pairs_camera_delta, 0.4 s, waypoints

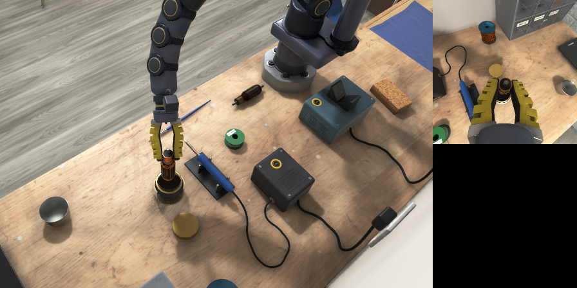R -100 16 793, 4 99 14, -99 6 -14, 17. Camera 852, 8 -55 -83

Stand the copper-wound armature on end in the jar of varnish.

position x=-5 y=+24 z=+44 rotation rx=+2.0 ry=+0.3 rz=+0.0 grip=-9
